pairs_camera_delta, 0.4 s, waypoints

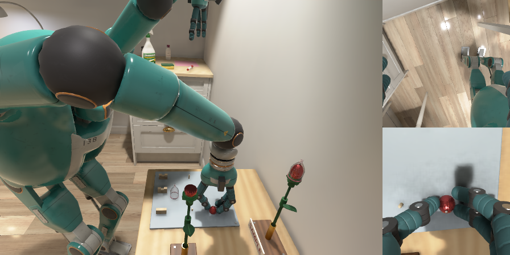R 61 215 561, -7 87 49, 100 6 4, 14, tips 0 -16 145, 12 14 147, -12 16 147. L 22 -357 777, -7 87 49, -27 46 -85, 126, tips 0 75 145, 12 -74 147, -12 -74 147. Base. Camera 477, 7 -87 -49

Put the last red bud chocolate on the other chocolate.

R: position x=+0 y=-9 z=-6 grip=-14 thumb thumb_x=+0 thumb_y=+5 thumb_z=-2 index index_x=+0 index_y=-5 index_z=-2 middle middle_x=+0 middle_y=-4 middle_z=-2 | base forward=+0 left=+0 turn_left=+0.0
